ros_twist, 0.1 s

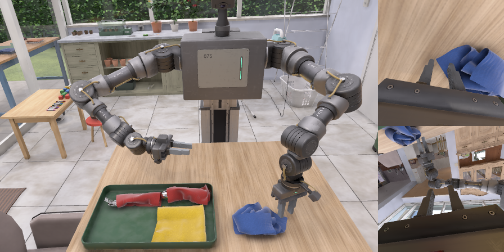R 427 -143 200, 18 98 0, -98 18 -1, 31. L 572 202 35, 1 -2 -100, 43 -90 2, 31. Base. Camera 1267 -65 756, -88 -7 -48, -6 100 -4

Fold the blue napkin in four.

right_twist: {linear: {x: 0.000, y: 0.000, z: 0.000}, angular: {x: 0.00, y: 0.00, z: 0.00}}
right_gripper: {position: 0.031}
left_twist: {linear: {x: 0.007, y: 0.002, z: -0.051}, angular: {x: 0.00, y: 0.00, z: 0.00}}
left_gripper: {position: 0.031}
cmd_vel: {linear: {x: 0.000, y: 0.000}, angular: {z: 0.00}}
